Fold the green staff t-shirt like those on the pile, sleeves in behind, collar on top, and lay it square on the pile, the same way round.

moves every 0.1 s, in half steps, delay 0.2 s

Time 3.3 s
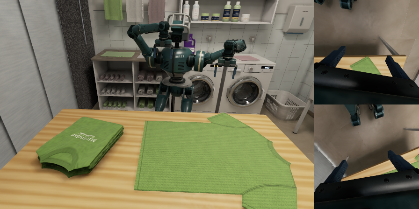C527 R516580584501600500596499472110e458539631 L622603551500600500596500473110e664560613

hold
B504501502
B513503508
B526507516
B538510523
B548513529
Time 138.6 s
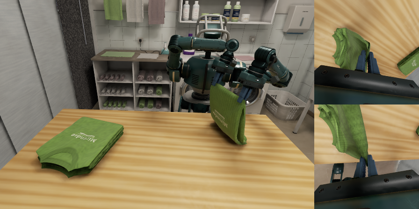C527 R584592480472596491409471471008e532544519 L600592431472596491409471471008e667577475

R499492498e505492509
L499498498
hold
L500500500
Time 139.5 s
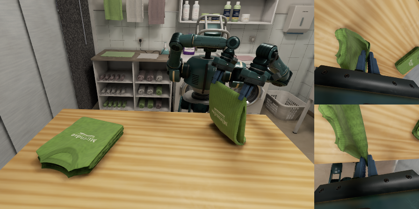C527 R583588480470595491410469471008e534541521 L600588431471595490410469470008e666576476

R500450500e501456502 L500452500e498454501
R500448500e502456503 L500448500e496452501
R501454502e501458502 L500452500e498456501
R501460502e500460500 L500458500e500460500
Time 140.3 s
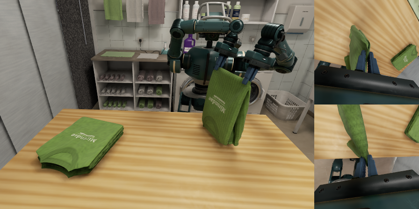C527 R583569480470595491410469471008e534524522 L600569431471595490410469470008e666558476

R500460500e500458500 L500460500e500460500
R500460500e500458500 L500460500e502460499
R500458500e500458500 L500458500e503458500
R500460500e500458500 L500460500e503460500
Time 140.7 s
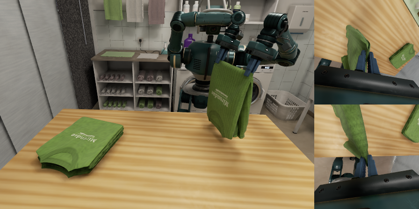C527 R584560480470595491410469471008e534514522 L600560431471595490410469470008e666549476

R500468500e497460500 L500466500e504464499
R498480501e496470498 L500480500e504474499
L500492500
R500498500
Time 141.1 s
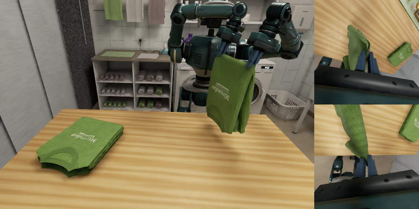C527 R584552480470595491410469471008e534505522 L600552431471595490410469470008e666540476

hold
hold
hold
R500498500
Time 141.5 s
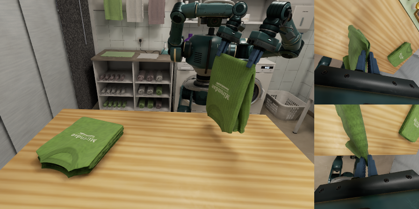C527 R583552480470595491410469471008e534504521 L600552431471595490410469470008e667539476

hold
hold
hold
hold
hold
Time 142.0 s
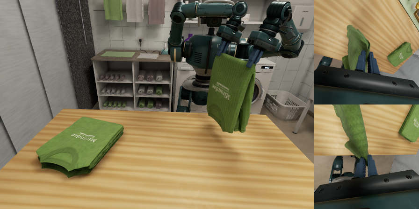C527 R583552480470595491410469471008e534504521 L600552431471595490410469470008e667539476

hold
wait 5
R498498497498496501500 L500498497500498503500
R495498494498494504500 L499498493501496504500
R495498491498494504500 L501498492499496506500
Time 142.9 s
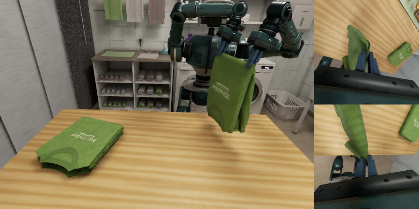C527 R583552480470595491410469471008e534504521 L600552431471595490410469470008e667539476

R494498489498496504500 L501498492498496504500
R493496488498496504500 L503496490498494504500
R492496486498494504500e506494508 L501496489498494504500
R490496485499494506500e509490511 L501496489498494507500
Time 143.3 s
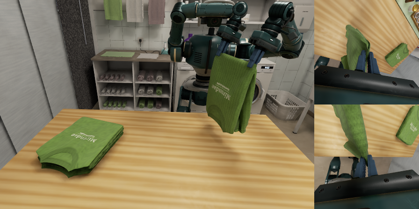C527 R582551478468594488412466467008e534504521 L600551429468594488412466467008e667539476

R490496485498494507500e509490508 L500496487498494507500
R491496482497492505500e507496505 L502496486498494507500
R489496480497492505500e504500502 L500496484497492505500
R487494480496492508500 L500494484495492507500
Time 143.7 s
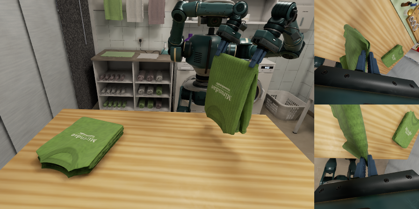C527 R580550475465593486415462464008e536502523 L600551427465593486415462464008e668540476

R487494480496492508500 L499492486496492508500
R487496477496492508500 L500494484496492508500
R486496476496492508500 L499496483496490508500
R486494476496490508500 L499496483496490508500
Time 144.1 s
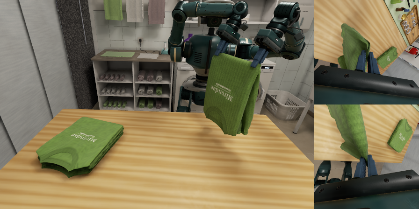C527 R578549470462590481419457460008e536502523 L600550423461590481419457460008e669540476

R484494474495490507500 L499494483495490507500
R483494472495490507500 L501494482495490507500
R483496472496490508500 L499496480496490508500
R485496471496490508500 L499496480496490508500
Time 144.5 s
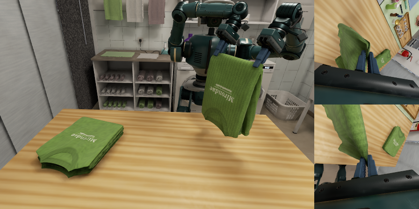C527 R574548464458587475425451456008e536503522 L600548419458587475425451456008e670541476

R484496470495490507500 L498496481496490508500
R484494470493490508500 L498494481493490508500
R482494471493490508500 L497494480493490508500
R484496470495490507500 L497496480493490508500
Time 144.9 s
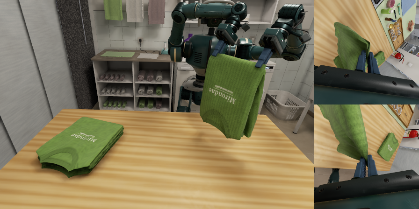C527 R570547457455584469431445452008e536504521 L600548415455584469432445452008e670542476

R481496466495490507500 L494496479495490507500
R481496466493488508500 L494496479495490507500
R481496466493488508500 L495496481493488508500
R481498466495490507500 L497498480493488508500
